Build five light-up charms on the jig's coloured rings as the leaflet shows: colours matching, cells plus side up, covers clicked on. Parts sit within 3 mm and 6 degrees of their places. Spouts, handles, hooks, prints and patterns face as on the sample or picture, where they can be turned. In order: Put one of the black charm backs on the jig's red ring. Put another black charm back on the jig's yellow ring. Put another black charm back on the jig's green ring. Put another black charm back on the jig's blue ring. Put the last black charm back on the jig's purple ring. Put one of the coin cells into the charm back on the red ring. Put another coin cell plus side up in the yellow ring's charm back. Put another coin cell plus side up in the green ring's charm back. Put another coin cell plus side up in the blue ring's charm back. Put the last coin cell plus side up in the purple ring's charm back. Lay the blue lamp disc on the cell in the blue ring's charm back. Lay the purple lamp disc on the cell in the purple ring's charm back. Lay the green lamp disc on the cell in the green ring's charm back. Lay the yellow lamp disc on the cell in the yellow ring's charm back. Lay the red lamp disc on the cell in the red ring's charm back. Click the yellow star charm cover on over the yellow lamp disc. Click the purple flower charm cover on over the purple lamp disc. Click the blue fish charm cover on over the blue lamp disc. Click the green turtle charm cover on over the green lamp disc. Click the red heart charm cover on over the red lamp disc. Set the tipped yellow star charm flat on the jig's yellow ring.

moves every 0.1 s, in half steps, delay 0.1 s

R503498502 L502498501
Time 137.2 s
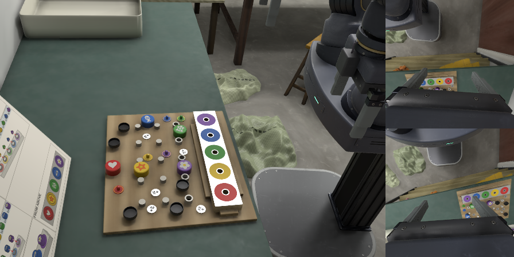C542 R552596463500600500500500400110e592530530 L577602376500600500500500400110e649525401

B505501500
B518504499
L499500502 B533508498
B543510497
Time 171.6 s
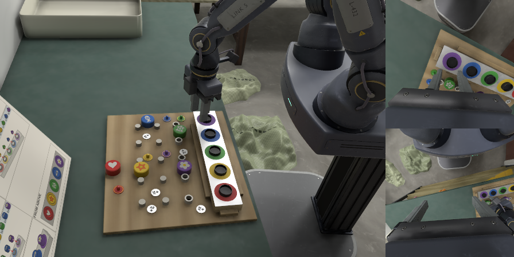C542 R548596491500600500499500400110e602525546 L512656433500600500547500412037e560536415

L412506468500520500500
L411506467500520500500
L411506467500520500500
L419506469501518503500
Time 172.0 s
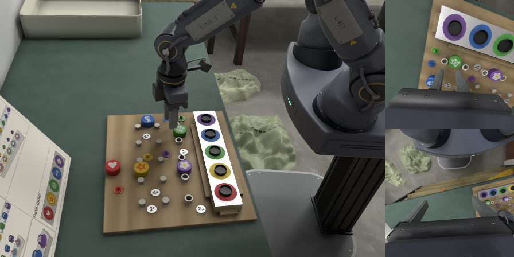C542 R548596491500600500499500400110e602525546 L493658426501600500534500406029e550545411

L434504473501516503500
L454502483499512502500
L479500492
hold
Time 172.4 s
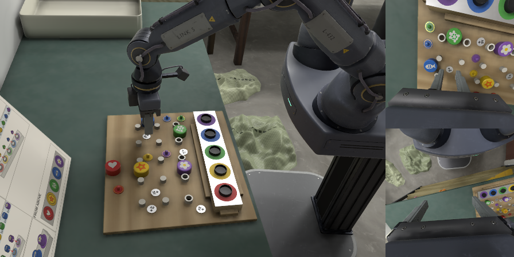C542 R548596491500600500499500400110e602525546 L481659421500600500524500403029e543553408

L503498499
hold
hold
L500524500
L500544500
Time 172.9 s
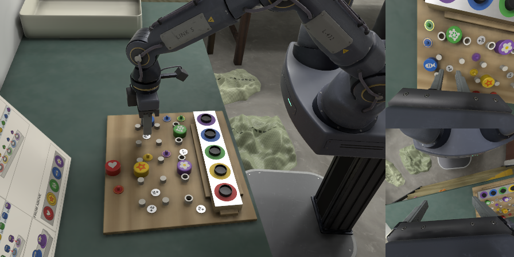C542 R548596491500600500499500400110e602525546 L481659421500600500524500403029e543554408

L500540500
L500518500500500500488
hold
hold
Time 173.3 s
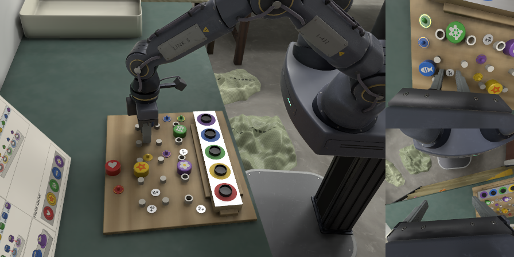C542 R548596491500600500499500400110e602525546 L480667421500600500524500403029e540558409

hold
hold
hold
L503496499
L503482499
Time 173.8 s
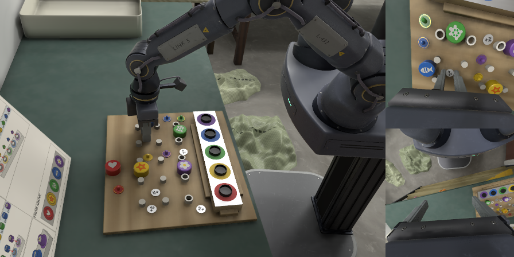C542 R548596491500600500499500400110e602525546 L480667421500600500524500403020e540558409

L505464499500496500500
L515458490502480501500
L528464475500462500500
L542480460500440500500
